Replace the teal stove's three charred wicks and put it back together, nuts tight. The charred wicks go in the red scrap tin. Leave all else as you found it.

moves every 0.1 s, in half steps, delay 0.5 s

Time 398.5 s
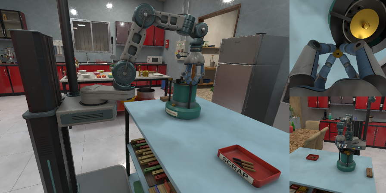C517 R564532444500600500600500492020t500481656i519500657m500519656r481500657e494457432

R501502498500616500500i479499488r520499489
R499502497500616500500i479499489r520499489
R499502497500616500500i479499488r520499489
R501502498500616500500i479499488r520499489
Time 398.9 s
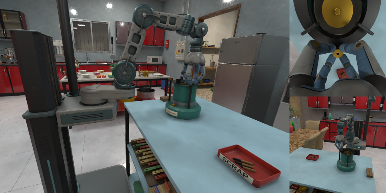C517 R564532444500600500562500422020t500481656i519500657m500519656r481500657e493456435

R501500498500614500500i479499488r520499489
R501500498500606500500i479499489r520499489
R501502498500594500500t500508496i484499492m500486493r515499492
R501502498500570500500t500503499i495500498m500495498r505500498
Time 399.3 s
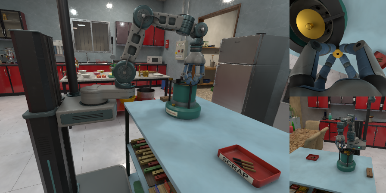C517 R564532444500600500484500401020t500481656i519500657m500519656r481500657e493456438

R501500498500546500500t500499500i501500500m500501500r499500500
R501502498500522500500t500497500i503500500m500503500r497500500
Rt500496500i504500500m500504500r496500500
hold
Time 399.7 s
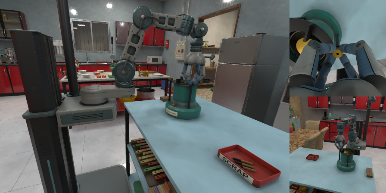C517 R564532444500600500421500439020t500480656i519500657m500519656r480500657e493457441

hold
R499498502
R499498502500492500500t500499500i503500500m500502500r498500500
R500498500500476500500t500498500
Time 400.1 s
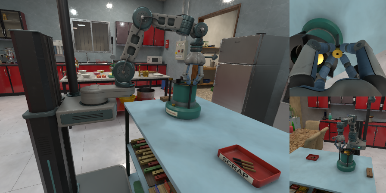C517 R564532444500600501410500457026t500477657i522500657m500522657r477500657e493457442

R500500500500454500500t500498501m500502501
R500500500500428500500r499500500
R500500500500406500500
R500500500500394500500m500501500
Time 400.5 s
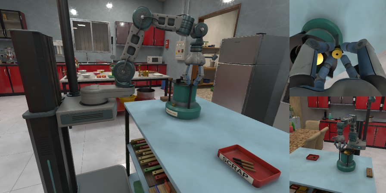C517 R564532444500600500410500455030t500475657i524500657m500524657r475500657e492457442

R500500500500388500500e501498478
R500500500500384500500
R499500497500384500500
R500500500500384500500
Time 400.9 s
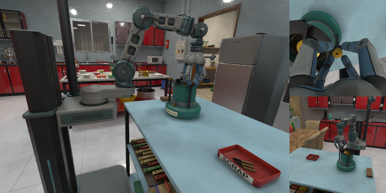C517 R564532444500600500441500419034t500473658i526500657m500526658r473500657e493457440

R500500500500384500500
R500500500500386500500
R500500500500386500500
R500500500500384500500
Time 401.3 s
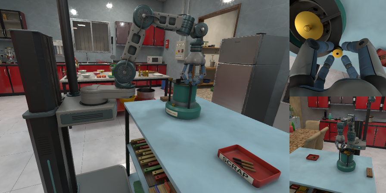C517 R564532444500600500518500402035t500473658i526500657m500527657r473500657e493456437

R500500500502384501500
R500500500502386501500
R500500500500386500500
R500500500498384499500
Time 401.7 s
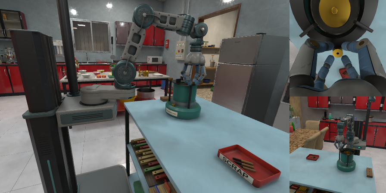C517 R564532444500600500585499447035t500473658i526500657m500527657r473500657e493456434

R500500500500384500500
R500500500500386500500
R501500498500386500500
R500500500500384500500e504506482
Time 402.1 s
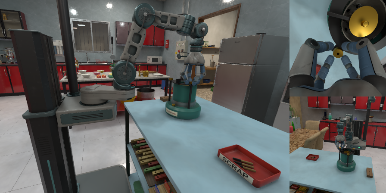C517 R564532444500600500596500526035t500473658i526500657m500527657r473500657e494457430

R500500500500384500500
R500500500500386500500
R500498500500386500500
R500500500500384500500
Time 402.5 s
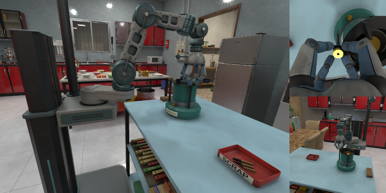C517 R564532444500600500546500589035t500473658i526500657m500527657r473500657e494457428

R500500500500390500500
R500500500500400500500
R499500502500418500500t500505500i495500500m500495500r505500500
R500500500501442498500
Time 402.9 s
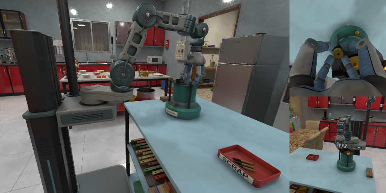C517 R564532444500600500466500594035t500473658i526500657m500527657r473500657e495458425

R500500500501468498500t500506500m500495500r505500500
R498500499500486500500t500506500i495500500m500495500r505500500
Rt500506500i495500500m500495500r505500500
Rt500500499i495500500m500499500r501500500
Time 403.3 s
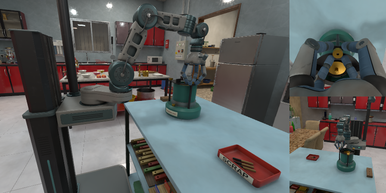C517 R564532444500600500413500549033t500474658i526500657m500526657r474500657e496459424

Rt500505497i496500498m500495497r506500497
R500502500500504500500t500511494i488500493m500486493r515500492
R502500501500516500500t500517492i479500488m500477488r524500487
R502500501500534500500i478500488m500477488r524500487
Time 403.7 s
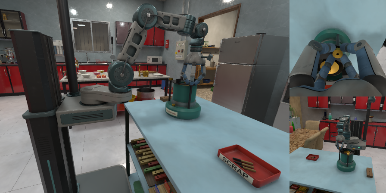C517 R564532444500600500406500534022t500480659i520500658m500521658r478500659e495459423

R501498503500560500500t500514493i481500489m500479489r521500488
R501498503500584500500r521500489
R502498501500600500500t500516492i478500487m500477487r524500487
R502498501500610500500t500518491i475500485m500474485r526500485
R502498501498614499500t500520489i473500483m500471482r529500482
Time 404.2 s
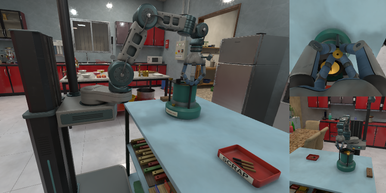C517 R564532444500600500409500542019t500481657i519500657m500520657r480500657e495459423

R502498501498616499500e499498506
R502498501500616500500
R502498501501616498500m500472483r528500483
R502498501500616500500
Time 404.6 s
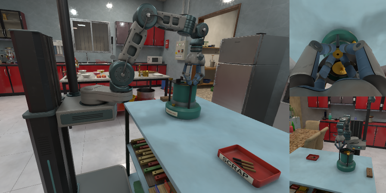C517 R564532444500600500450500586019t500482657i519500657m500520657r480500657e495458425

R502498501500616500500
R503498499500616500500
R503498499500616500500
R503498499500616500500
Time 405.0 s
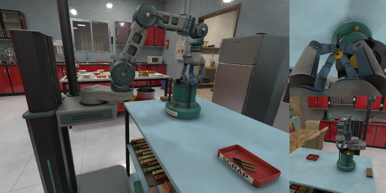C517 R564532444500600500529500596019t500482657i519500657m500520657r481500657e495458427

R503498499500616500500
R503498499498616499500
R503498499498616499500
R503498499501616498500
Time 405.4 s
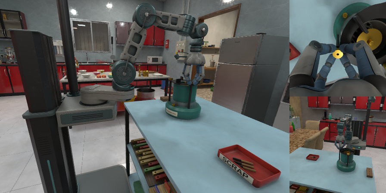C517 R564533444500600500590500543019t500482657i519500657m500520657r480500657e494457430

R503498499501616498500
R501496498500616500500
R501496498500616500500
R501498498498616499500e498500510
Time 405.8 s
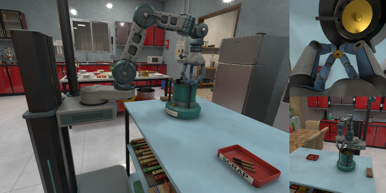C517 R564533445499600500593500462019t500482657i518500657m500520657r480500657e494457433

R501498498498616499500
R501496498500614500500
R501496498500614500500
R500496500500606500500
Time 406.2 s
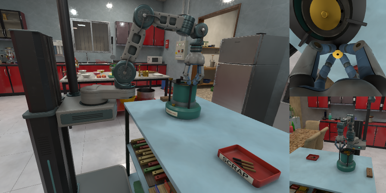C517 R564533445499600500535500406019t500482657i518500657m500520657r480500657e493457437

R500496500498594499500t500514493i479500488m500478488r522500488
R500496500498570499500t500505498i493500497m500492497r508500497
R500496500498542499500t500499500i501500500m500501500r499500500
R500498500500506500500t500497500i503500500m500503500r497500500
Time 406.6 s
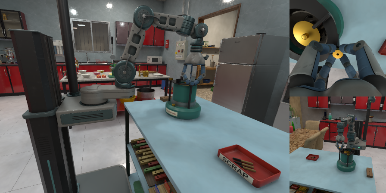C517 R564533444499600500455500411019t500482657i518500657m500520657r480500657e493457439

R500498500500474500500t500495499i505500499m500505499r495500499
R498498499500440500500t500493499i507500499m500506499r494500499
R498500499500416500500t500495500i505500500m500504500r496500500
R500500500500398500500i503500501
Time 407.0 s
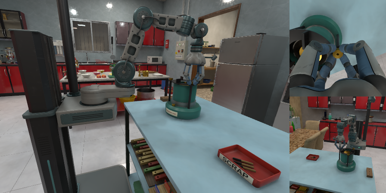C517 R564532444500600500412500452020t500481657i519500657m500521657r479500658e493457442

R500500500500390500500
R500500500500386500500
R500500500502384501500
R500500500502384501500
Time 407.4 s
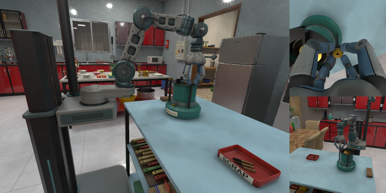C517 R564532444500600500428500431032t500475657i525500656m500526657r474500657e493457441

R500500500500384500500
R500500500500386500500
R500500500500386500500e504502477
R501500498500386500500
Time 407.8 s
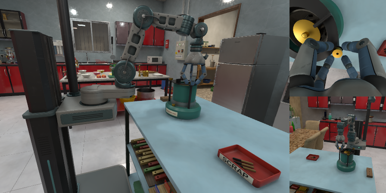C517 R564532444500600500498500400035t500473657i527500657m500527657r473500657e493457438

R501500498500384500500
R499500502500384500500
R499500502500384500500
R498500499500386500500
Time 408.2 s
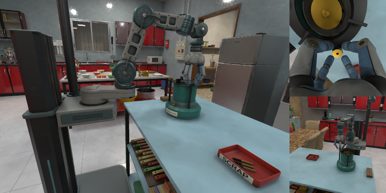C517 R564532444500600500572500431035t500473657i527500657m500527657r473500657e493457434

R500500500499386502500
R500500500499384502500
R500500500500384500500
R498500499500386500500
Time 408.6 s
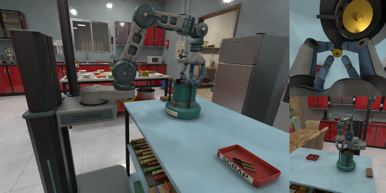C517 R564532444500600500600500506035t500473657i527500657m500527657r473500657e494457431

R500500500500386500500
R502500501500384500500
R500500500500384500500
R498498499500384500500
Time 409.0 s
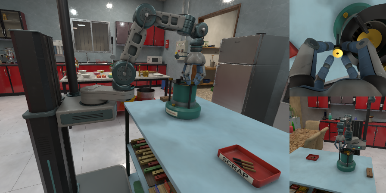C517 R564532444500600500563500578035t500473657i527500657m500527657r473500657e494458428

R500498500500386500500
R503500499500396500500
R500502500500408500500t500504500i495500500m500495500r505500500
R500500500500430500500
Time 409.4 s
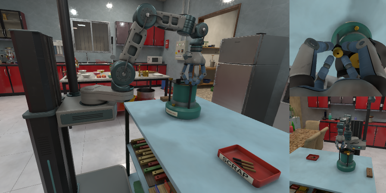C517 R564532444500600500485500599035t500473657i527500657m500527657r473500657e495458426

R500498500500454500500t500504500i495500500r505500500
R500500500500478500500t500504500i495500500m500495500r505500500
Rt500504500i495500500m500495500r505500500
Rt500504500i499500500m500501500r505500500
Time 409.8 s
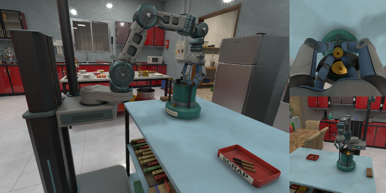C517 R564532444500600500420500560035t500473657i527500657m500527657r473500657e495459424

R500500500t500501500i498500499m500498499r502500499
Rt500507497i487500494m500487494r513500494
R498500499500508500500t500512494i479500489m500478489r520500489
R497502501500524500500t500513493i478500488m500478488r522500488
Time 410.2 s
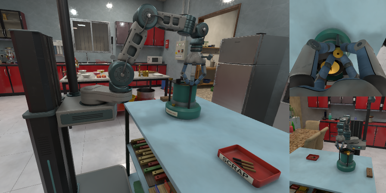C517 R564532444500600500406500535024t500479657i521500658m500522658r479500658e496459424

R497500501500546500500m500479489e500500496
R497500501500572500500t500513493i478500488m500478488r522500487
R497500501500594500500t500515492i475500486m500476487r525500486
R497500501500608500500t500516491i473500483m500473484r528500483
R499500502500614500500t500517490i471500482m500472483r529500482
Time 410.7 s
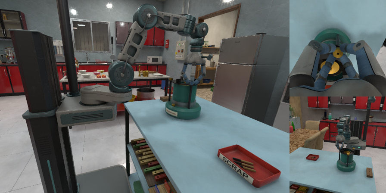C517 R564532444500600500408500539020t500481657i519500657m500520657r480500657e495459424

R499500502500616500500
R499500502500616500500
R499498502500614500500
R499498502500614500500
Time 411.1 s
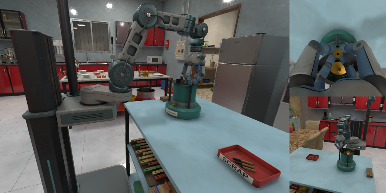C517 R564532444500600500441500581019t500481656i519500657m500520657r481500657e495459424

R499498502500616500500
R499498502500616500500
R500498500500616500500
R500498500500616500500
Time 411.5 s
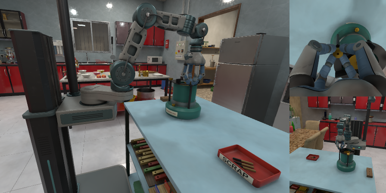C517 R564532444500600500520500598019t500482656i519500657m500520657r481500657e494458427

R500498500500616500500
R500498500500614500500
R500498500500614500500
R500498500500616500500e500500509
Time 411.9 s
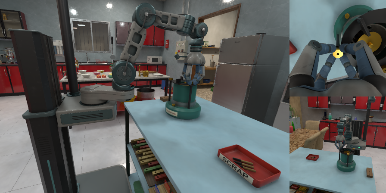C517 R564532444500600500586500552019t500482656i519500657m500520657r481500657e494457430

R500498500500616500500
R500498500500616500500
R500498500500616500500
R500498500500616500500
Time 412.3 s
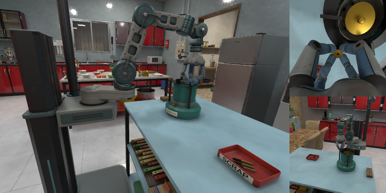C517 R564532444500600500596500472019t500482656i519500657m500520657r481500657e493456433

R500498500500616500500
R500498500500616500500
R498498499500614500500
R498498499501610498500
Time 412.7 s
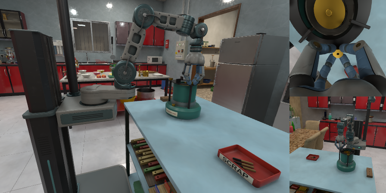C517 R564532444500600500544500410019t500482656i519500657m500520657r481500657e493456436

R498498499500602500500
R498498499500582500500t500508496i485500492m500485493r515500492
R498498499500556500500t500501500i499500500m500501500r499500500
Rt500498500i502500500m500502500r498500500
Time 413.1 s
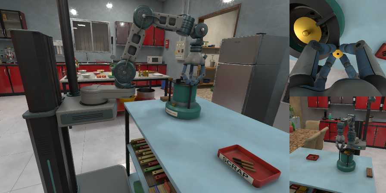C517 R564532444499600500464500407019t500482656i519500657m500520657r481500657e493456439

R498498499500490500500t500496500i504500500m500504500r496500500
R498498499500456500500t500496499i504500499m500504499r496500499
R500500500500428500500m500503500r497500500
R502500501500406500500t500498500i503500500m500502500r497500500
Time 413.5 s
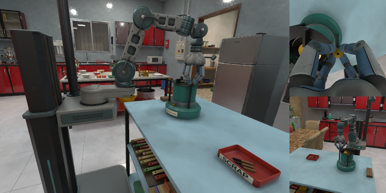C517 R564532444500600500414500448020t500481656i519500657m500520657r480500657e493457442

R500500500500392500500t500498501m500502500e501500478
R500500500500386500500r498500500
R498500499500386500500t500498501i502500500
R500500500500386500500
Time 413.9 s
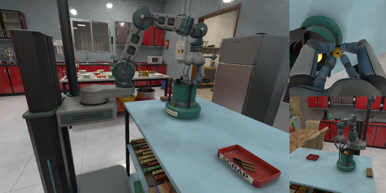C517 R564532444500600500422500437029t500476656i524500657m500524657r476500657e492456441

R500500500500384500500
R500500500500384500500
R500500500500384500500
R500500500500386500500
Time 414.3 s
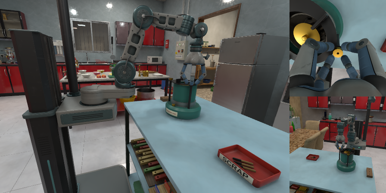C517 R564532444500600500488500401033t500474657i526500657m500526657r474500657e493456437

R500500500500386500500
R500500500500384500500
R500500500499384502500
R500500500499386502500
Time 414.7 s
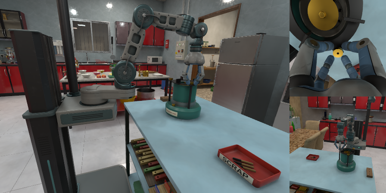C517 R564532444500600500565500424034t500473657i527500657m500526657r473500657e493456434

R502500501500386500500e505504478
R500500500502384501500
R499500497500384500500
R500500500500384500500
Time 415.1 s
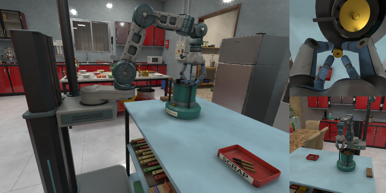C517 R564532444500600500600500496034t500473657i527500657m500526657r473500657e493457431

R499500502500386500500
R500500500500386500500
R500500500500384500500
R500498500500384500500
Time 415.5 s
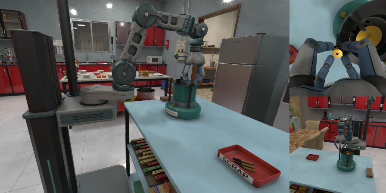C517 R564532444500600500571500571034t500473657i527500657m500527657r473500657e494458427

R500498500500386500500
R500500500500390500500
R500502500500400500500
R500500500500418500500t500504500i496500500m500497500r504500500
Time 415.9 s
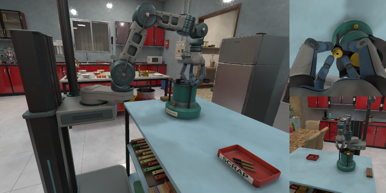C517 R564532444500600500496500600034t500473657i527500657m500527657r473500657e495458425

R500498500500442500500
R500500500500468500500t500505500m500497500r504500500
R500500500500488500500t500505500i496500500m500497500r505500500
Rt500505500i496500500m500497500
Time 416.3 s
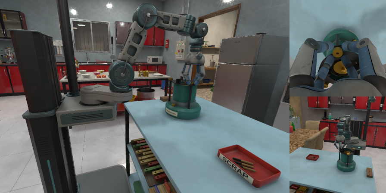C517 R564532444500600500425500566034t500473657i527500657m500527657r473500657e495459424

R498500499500500500500t500499500i496500500m500497501r505500500
Ri501500500m500497501r499500500
R498500499500502500500m500496501r499500500
R500502500500516500500t500502499i499500499m500499499r502500499
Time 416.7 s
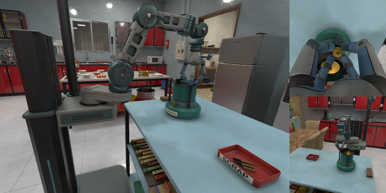C517 R564532445500600500406500535027t500478657i524500657m500524657r477500657e495459423

R500502500500534500500t500509496i487500495m500489494r514500494
R500502500500560500500t500516492i476500488m500479487r525500487
R500500500500584500500i478500489m500479488r523500488
R500498500500602500500r523500488
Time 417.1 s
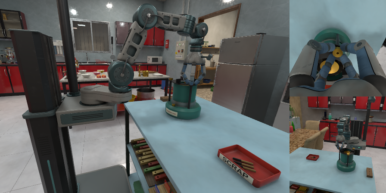C517 R564532444500600500406500535024t500477658i523500657m500521658r478500658e495459423

R498498499500610500500t500516492i477500487m500477487r525500485
R498498499500614500500t500518491i474500485m500474485r528500483e498498504
R498498499500616500500i473500484m500473484r529500482
R498498499500616500500
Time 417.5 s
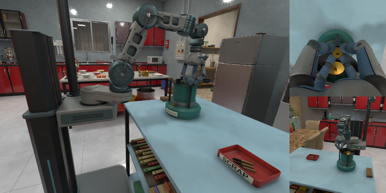C517 R564533444500600500427500569020t500480656i520500657m500519656r481500657e495459424

R498498499500616500500
R498498499499614502500
R498498499499616502500
R498498499500616500500
